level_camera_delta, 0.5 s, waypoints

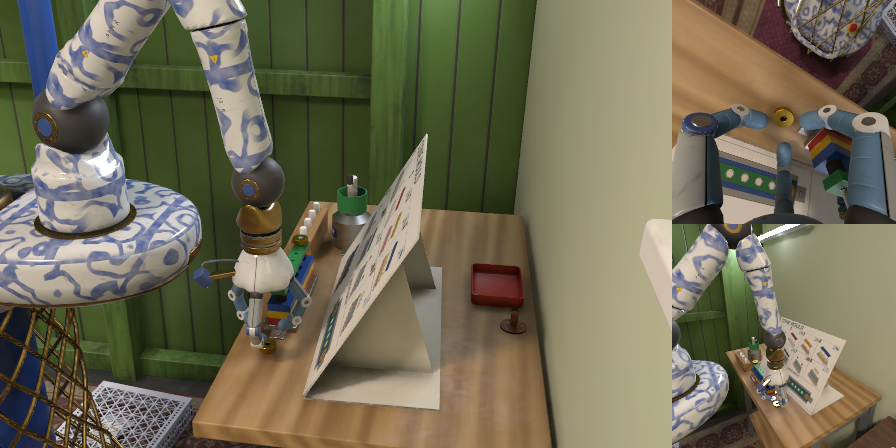R -108 636 972, 1 100 0, 17 0 99, 39, tips 0 -28 132, 24 14 132, -24 14 133. Base. Camera 669, 0 42 91, 100 0 0

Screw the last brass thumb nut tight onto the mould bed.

R501513499500500500501t500501500i499500500m501500500 B500500500
